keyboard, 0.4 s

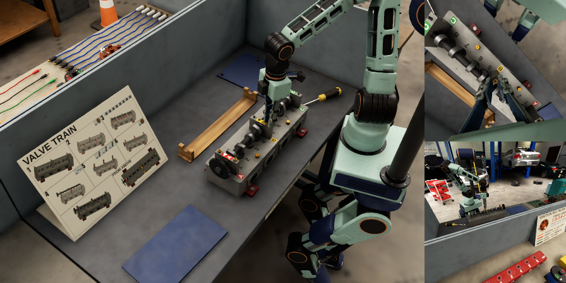R 192 967 1041, 0 100 0, 40 0 -92, 16. Base. Camera 1140, 0 72 70, 100 0 0

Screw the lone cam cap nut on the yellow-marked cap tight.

> k1 q48
